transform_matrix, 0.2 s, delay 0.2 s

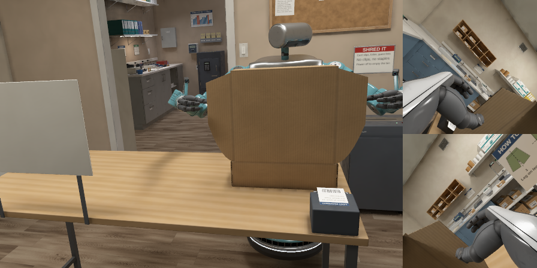R 745 -282 317, 36 93 0, 93 -36 0, 50, tips 15 15 124, 21 79 125, 4 80 125. L 745 283 317, 37 -93 0, -93 -37 0, 50, tips 15 -15 124, 21 -79 125, 4 -80 125. Base. Camera 1906 21 536, -93 -25 -27, -24 97 -7
right matrix: 0.003 0.933 0.360 0.745 0.002 -0.360 0.933 -0.282 1.000 -0.002 -0.003 0.317; gripper: 0.050; thumb: 0.015 0.015 0.124; index: 0.021 0.079 0.125; middle: 0.004 0.080 0.125
left matrix: 0.002 -0.930 0.368 0.745 0.001 -0.368 -0.930 0.283 1.000 0.002 0.000 0.317; gripper: 0.050; thumb: 0.015 -0.015 0.124; index: 0.021 -0.079 0.125; middle: 0.004 -0.080 0.125
base: 0.000 0.000 0.000

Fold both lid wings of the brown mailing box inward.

right matrix: 0.003 0.939 0.344 0.746 0.002 -0.344 0.939 -0.250 1.000 -0.002 -0.003 0.317; gripper: 0.038; thumb: 0.015 0.021 0.124; index: 0.021 0.072 0.126; middle: 0.004 0.072 0.125
left matrix: 0.001 -0.939 0.344 0.746 0.006 -0.344 -0.939 0.251 1.000 0.003 0.005 0.318; gripper: 0.038; thumb: 0.015 -0.021 0.124; index: 0.021 -0.072 0.125; middle: 0.004 -0.071 0.125
